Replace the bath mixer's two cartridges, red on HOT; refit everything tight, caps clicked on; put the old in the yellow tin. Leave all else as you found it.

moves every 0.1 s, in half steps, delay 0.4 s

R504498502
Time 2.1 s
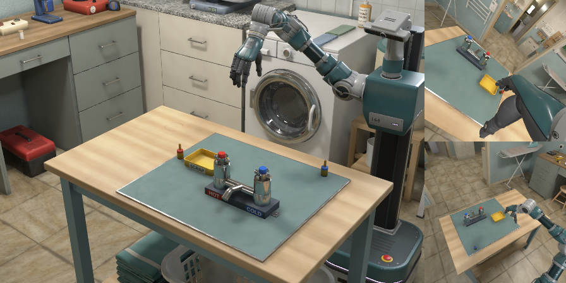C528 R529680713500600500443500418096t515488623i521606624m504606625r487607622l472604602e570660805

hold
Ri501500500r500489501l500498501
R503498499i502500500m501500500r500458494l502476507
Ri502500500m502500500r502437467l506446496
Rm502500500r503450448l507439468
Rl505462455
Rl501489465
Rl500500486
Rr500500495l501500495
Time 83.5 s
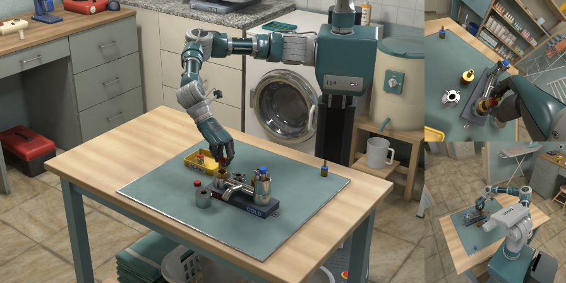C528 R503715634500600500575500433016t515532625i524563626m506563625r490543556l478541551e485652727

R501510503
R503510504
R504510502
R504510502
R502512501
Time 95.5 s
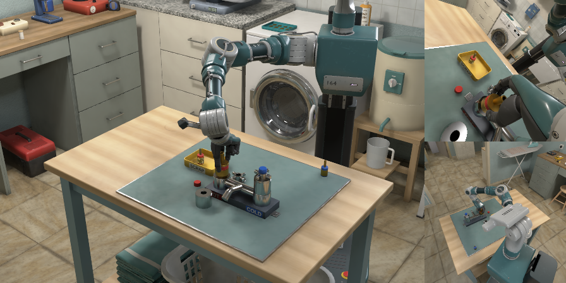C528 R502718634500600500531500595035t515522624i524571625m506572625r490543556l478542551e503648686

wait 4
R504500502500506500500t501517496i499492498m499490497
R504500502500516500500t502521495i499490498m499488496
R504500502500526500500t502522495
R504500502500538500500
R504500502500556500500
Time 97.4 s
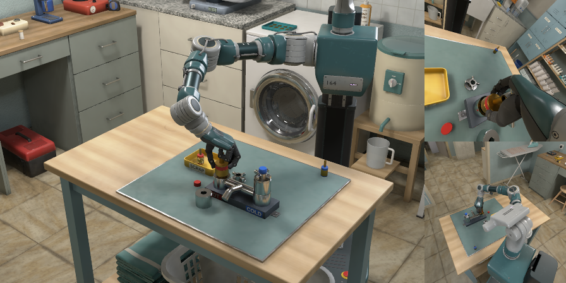C528 R503719634499600500600501490034t516522625i524570625m506571625r490543556l478542551e489653711

R502500501498592499500
R501500498500584500500
R501502498500580500500
R500502500500578500500e498514519
R500502500500576500500e497526512
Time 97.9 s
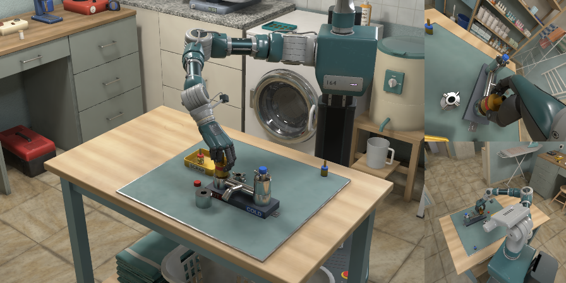C528 R503719634499600500559501419034t515522625i524570625m506571625r490543556l478542551e485653729

R500502500502580501500
R498500499502584501500
R498502499502592501500
R500502500502604501500
R499502502501614503500
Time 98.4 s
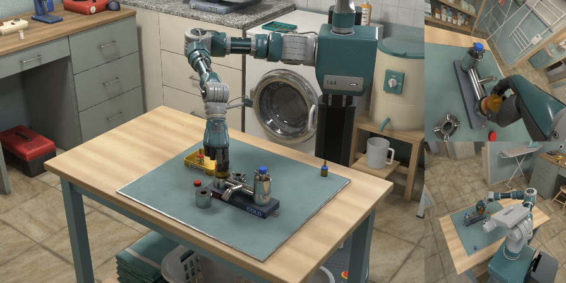C528 R504719633500600500497500400034t515521624i524569625m506571625r490543556l478542551e484655736

R499502502501618503500
R499502502502618501500
R499502502502618501500e533494396
R500502504504618502500t504523494i498492498
R500500504504618500500e539504412
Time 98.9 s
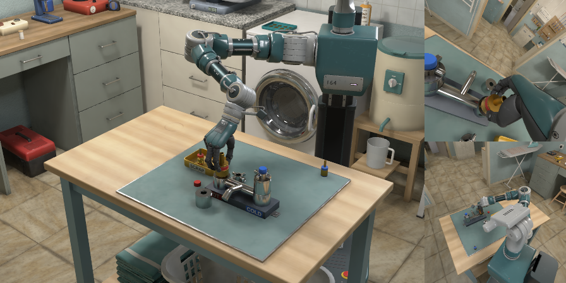C528 R503719633500600499417500444034t514521624i524569625m506571625r490543556l478542551e486653720

R502502505504610500500e541496422
R503500504503594499500e535490439
R503500504503572499500t502513498i500495499m500494499e530482454
R503502504503548499500t500501500i500499500m500499500e523480469
R504500502502528501500t500499500i500501500m500501500
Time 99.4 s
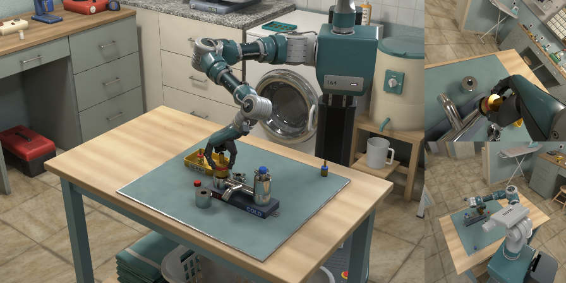C528 R503719633500600499407500538034t514521624i523569625m506571625r490543556l478542551e494652698

Rt500499500i500502500m500502500
R504500502501504498500t500498500i500502500m500502500
Rt500498500i500502500m500502500
Rt500495500i500506500m500505500r500498502l500499502
Rt501497500r500498506l500499503
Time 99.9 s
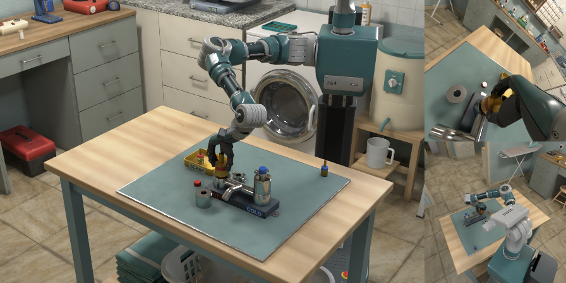C528 R502719633499600500429500570037t514519625i524571625m506572625r490543556l478542551e499648691

R504498502500484500500r500500505l501497504e498492504
R504498502500462500500i500502500m501501500r500500503l501499505
R503498504499432502500r500500502
R501500503499406502500r500500502l500501503e471488553
R502498501498392499500r500500502l500500502
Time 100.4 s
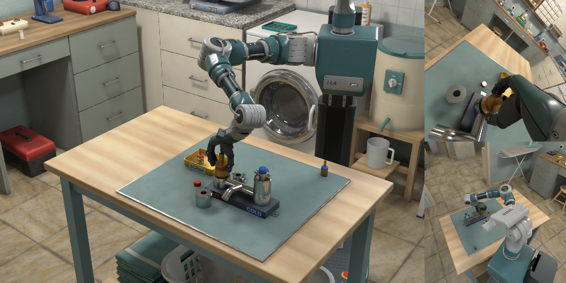C528 R502719633500600500429500570047t514515625i524577625m506578625r490541560l478540554e499649691

R502498501500388500500r500500502e463494580
R502500501500386500500r500500502
R504500502500386500500
R504498502498386499500r500499501
R501498503498388499500r500499501
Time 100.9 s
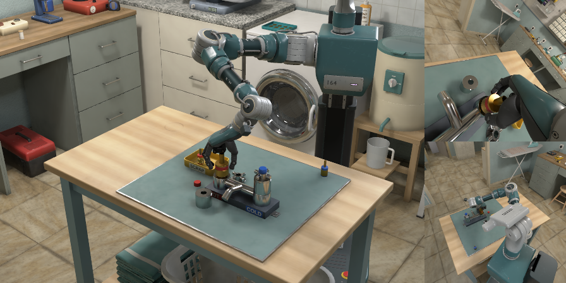C528 R503719633500600500400500498048t515515625i524578625m507578625r490541564l478539559e492645705

R500496500498392499500
R500498500498398499500
R502498501498406499500
R501500503498416499500
R502498501499422497500
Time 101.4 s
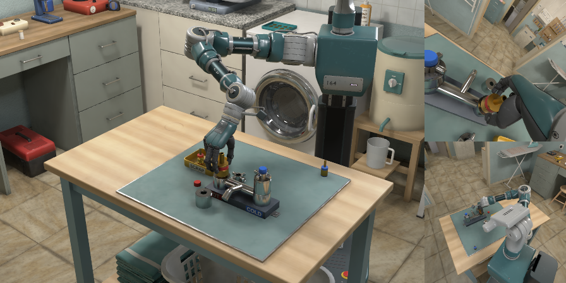C528 R503719633500600501438501421048t515515625i524578625m507578625r490540566l478539559e486650725

R502498501499424497500
R502496501498422499500
R502498501497422501500
R502496501497416501500e500522462
R504498502498404499500
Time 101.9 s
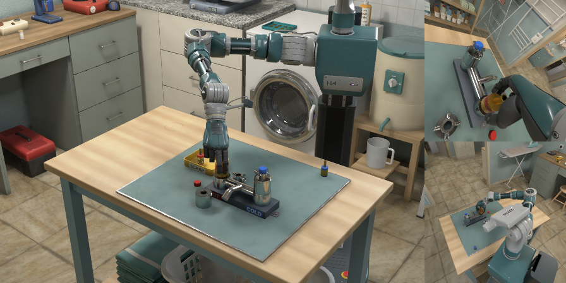C528 R503719633500600501515501401048t515515625i524578625m507578625r490540566l478539559e484655736

R505500504498394499500
R504498500498388499500
R504498502500386500500
R504498502500384500500
R503498504499384502500e541500389
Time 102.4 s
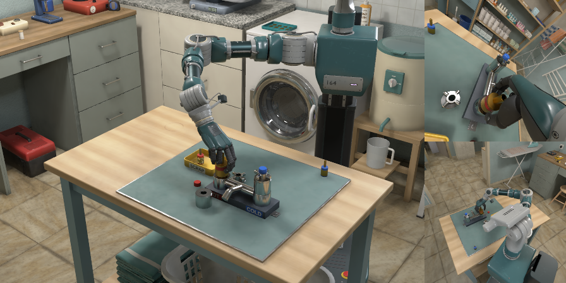C528 R503719634500600500573500432048t515515625i524578625m507578625r490540566l478539559e484658730

R504498502499386502500e546492396
R503498504499386502500t500505500i500496500m500496500
R501500503499386502500i500495500m500495500e548490421
R501500503501390503500t500505500m500495500
R499496502500402504500t500505500i500495500m500495500
